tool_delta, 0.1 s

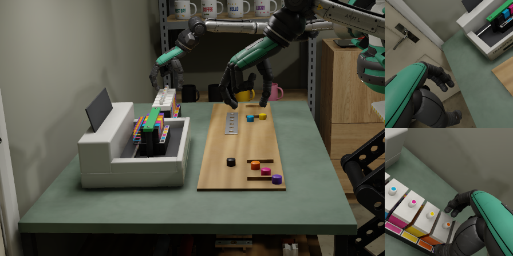R -99 400 1800, 0 100 2, -100 0 5, 59, tips 14 8 124, 24 82 125, 6 82 126, -10 43 56, -22 41 51. L 103 281 1091, 0 100 0, 100 0 -9, 43, tips 15 -18 125, 24 -76 125, 6 -76 125, -10 -40 66, -21 -39 59. Base. Camera 528, -1 29 96, 100 4 0

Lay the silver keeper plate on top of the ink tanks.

R512463471500499501514t501495500i500509500m500509499r500498506l500499504 L500501500500500500499t500500500i499500500m500499500r500500500l500500500 B500500500
